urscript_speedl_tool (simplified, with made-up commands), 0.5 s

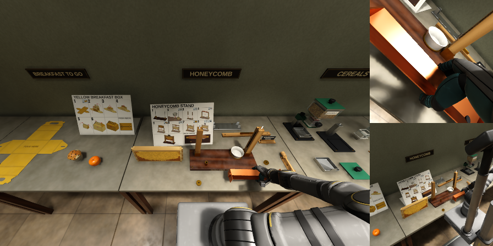R 394 731 303, -6 99 -8, 0 8 100, 21, tips 13 23 102, 20 63 104, 4 50 102. Base. Head 0 45. Camera 784, 0 71 71, 100 0 0

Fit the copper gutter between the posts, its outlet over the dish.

speedl(in_tool([0.027, 0.088, -0.157, 0.00, 0.00, 0.00]), a=5)
rq_move(235)
set_thumb([0.000, 0.000, 0.000])
set_index([0.000, 0.000, 0.000])
set_middle([0.000, 0.003, 0.002])
set_base([0.000, 0.000, 0.000])
set_head([0.00, 0.00])
